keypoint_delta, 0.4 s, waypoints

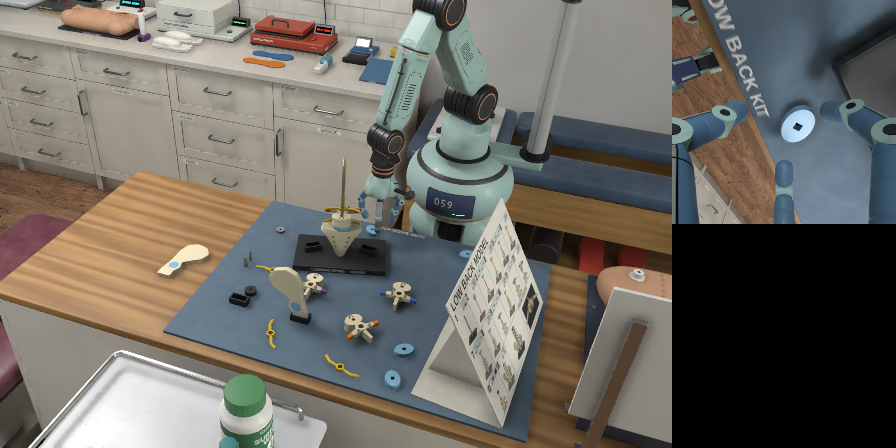R 152 1004 1476, 0 100 0, -92 0 -40, 70, tips 0 -43 146, 37 22 146, -37 21 146. Base. Camera 1054, 2 57 82, 100 -3 0

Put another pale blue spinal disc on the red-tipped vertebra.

R501525501495500497503499501t500500500i500500500m500500500 B500500500
